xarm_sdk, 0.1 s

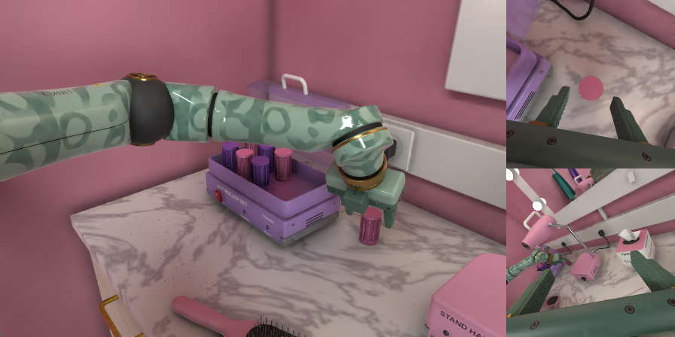R 458 -430 324, 76 61 -21, 51 -77 -38, 110. L 708 217 69, 48 15 -86, 27 -96 -2, 59. Camera 195 -117 446, 55 71 -44, 78 -62 -2
right.set_servo_cartesian([457.7, -430.1, 323.6, -118.7, -64.0, -25.1])
right.set_gripper_position(850)
left.set_servo_cartesian([708.0, 216.7, 69.0, -178.7, -30.3, 15.1])
left.set_gripper_position(459)

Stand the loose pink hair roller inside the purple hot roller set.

right.set_servo_cartesian([457.2, -430.2, 323.9, -118.6, -64.0, -25.2])
left.set_servo_cartesian([719.3, 221.0, 46.3, -178.7, -30.3, 14.9])
left.set_gripper_position(428)
